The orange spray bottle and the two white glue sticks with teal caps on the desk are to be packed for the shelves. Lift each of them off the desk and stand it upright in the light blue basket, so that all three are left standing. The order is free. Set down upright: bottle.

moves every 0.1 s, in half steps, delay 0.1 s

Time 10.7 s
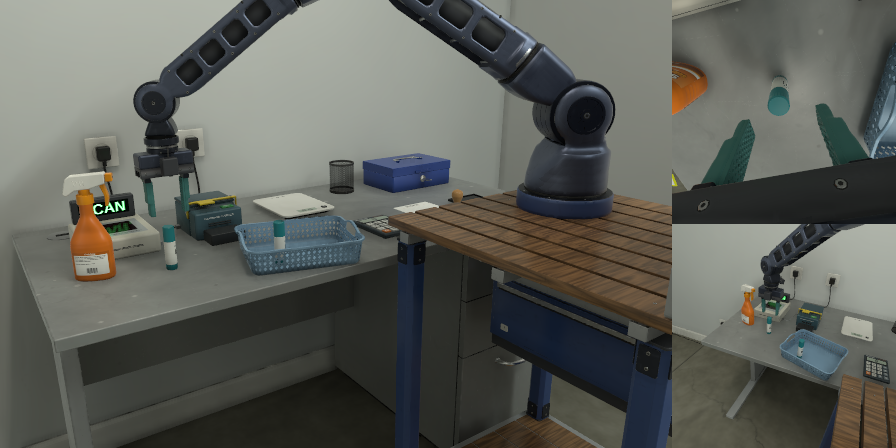C517 R409586548501600500584499555060e514460560

hold
hold
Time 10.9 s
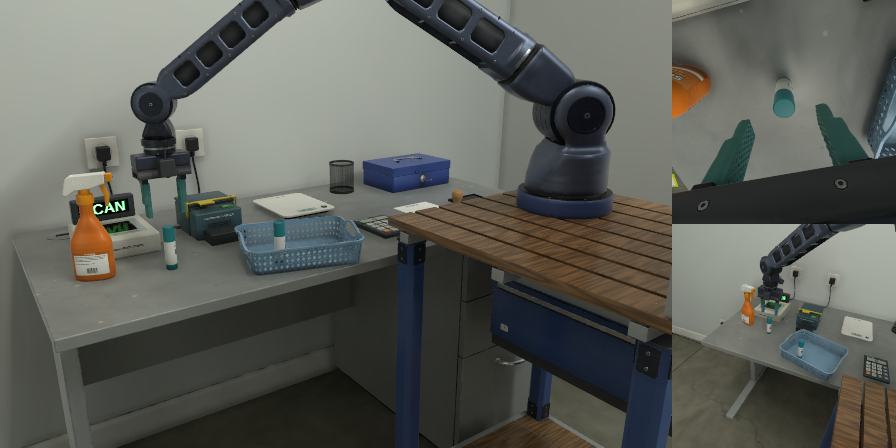C517 R409587548500600500584500555060e514460560

R500538500
R500576500
R501608502
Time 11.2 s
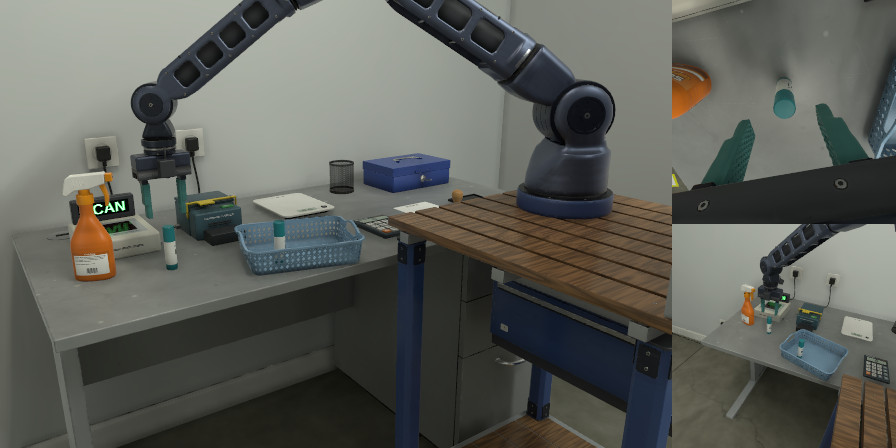C517 R409589548500600500584500555060e512463560

R501610502
R501594502
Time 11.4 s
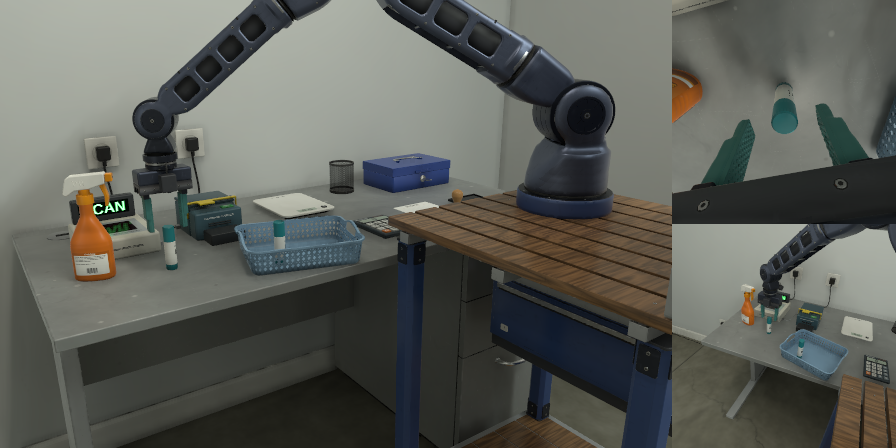C517 R409597548500600500584500555060e511465560

R500572500
R500542500
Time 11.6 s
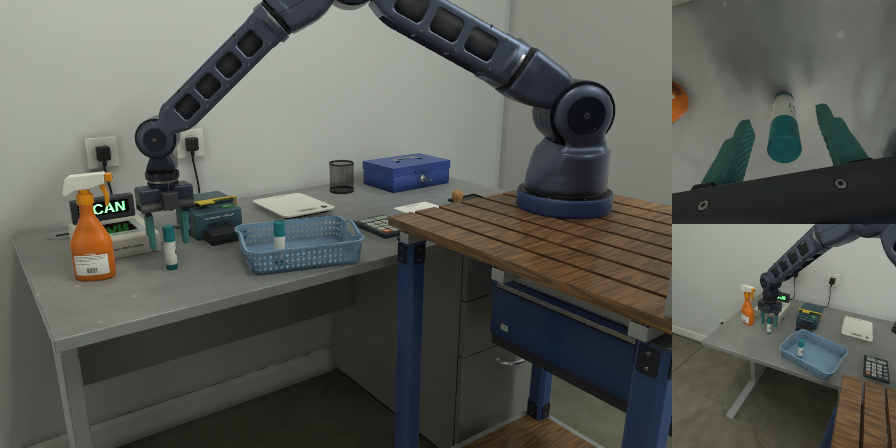C517 R409606548500600500584500555060e508470559

hold
hold
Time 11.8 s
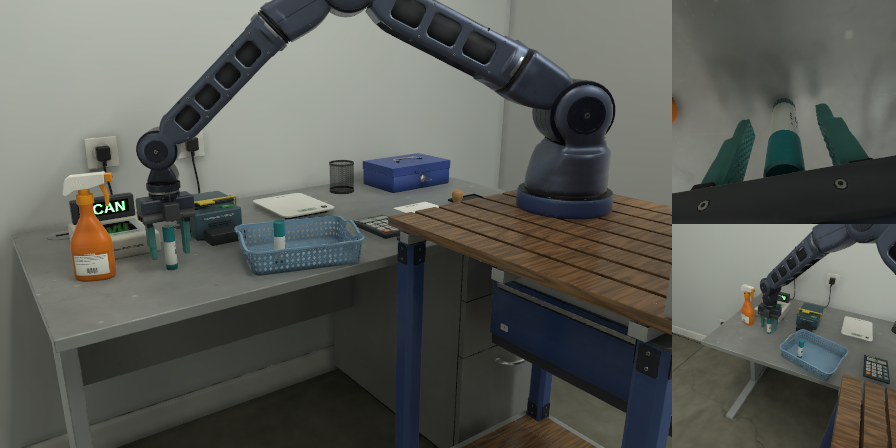C517 R409610548500600500584500555060e506473559

hold
R500498500500500500460
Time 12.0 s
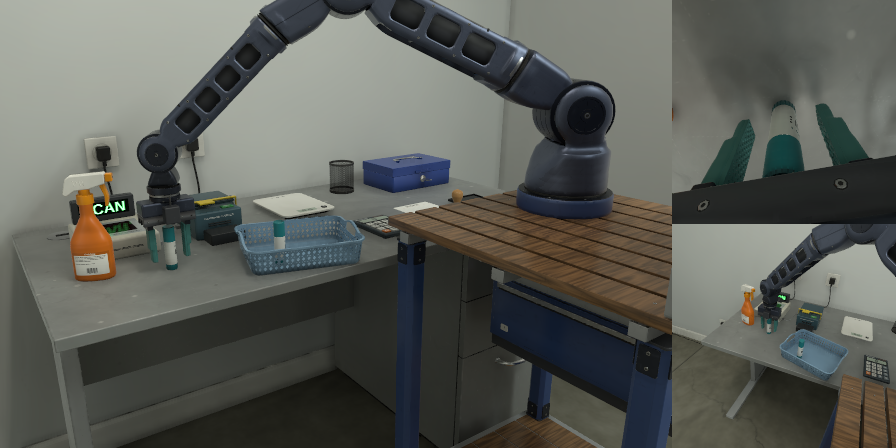C517 R409611548500600500584500555060e506474559

R500500500500500500460
R500500500500500500460
hold
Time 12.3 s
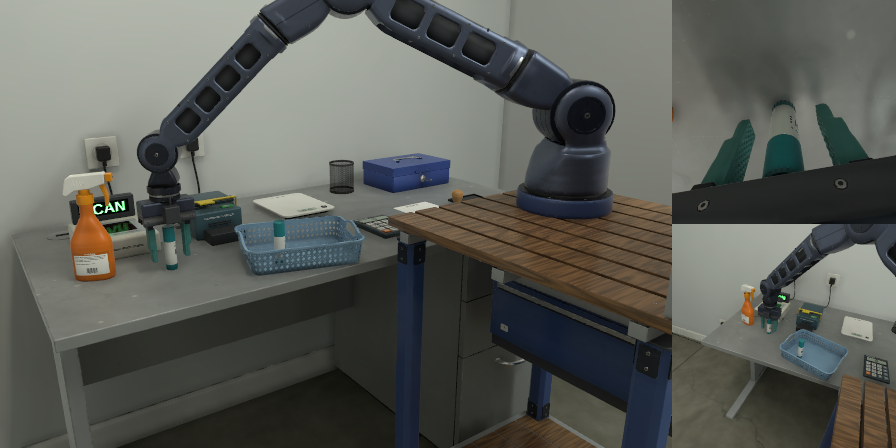C517 R409611548500600500584500555054e506473559

R500498500500500500460
R500498500500500500476
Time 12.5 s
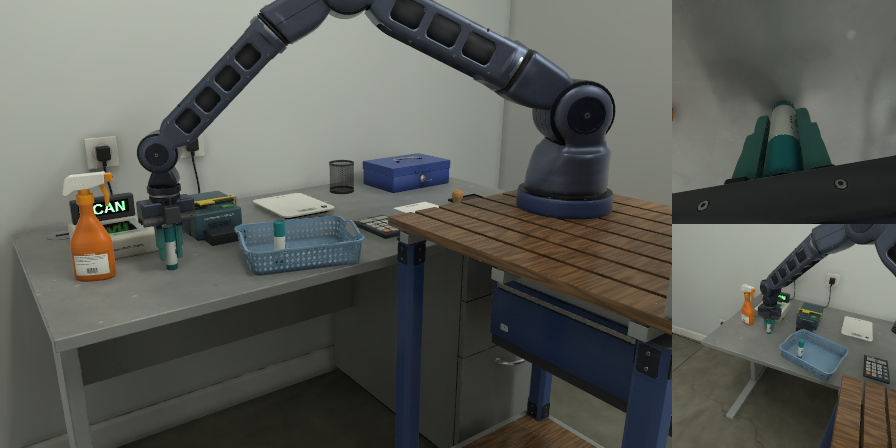C517 R409611548500600500584500555024e506474559

hold
hold
hold
